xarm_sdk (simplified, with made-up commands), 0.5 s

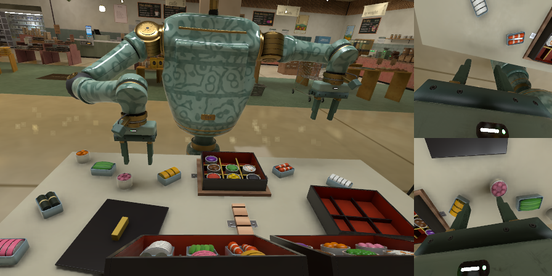R 427 -226 91, 0 1 -100, 0 -100 -1, 59. L 289 397 209, 0 0 -100, 0 -100 0, 52. Base. Camera 1019 -78 447, -90 8 -42, 6 100 7
right.set_servo_cartesian([426.9, -226.5, 90.6, -179.3, 0.0, 0.0])
right.set_gripper_position(456)
left.set_servo_cartesian([288.8, 397.3, 209.1, 179.8, 0.3, 0.1])
left.set_gripper_position(400)
base.move(0.0, 0.0, 0.0)

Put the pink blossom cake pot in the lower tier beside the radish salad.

right.set_servo_cartesian([436.1, -270.0, 62.6, -179.5, 0.0, -0.1])
left.set_servo_cartesian([288.7, 397.3, 209.0, 179.9, 0.3, 0.1])
base.move(0.0, 0.1, 0.0)
